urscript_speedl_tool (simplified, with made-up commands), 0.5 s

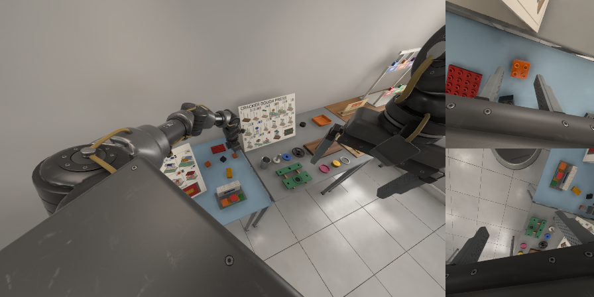R 247 256 151, 0 100 0, -78 0 62, 110. L 78 751 605, 16 98 8, 45 0 -89, 50. Base. Camera 806, 0 77 64, 100 0 0

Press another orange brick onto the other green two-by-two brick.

right: speedl(in_tool([0.000, 0.000, 0.000, 0.00, 0.00, 0.00]), a=5)
right: rq_move(0)
left: speedl(in_tool([-0.006, 0.000, 0.062, 0.00, 0.00, 0.00]), a=5)
left: rq_move(217)
set_base([0.000, 0.000, 0.000])
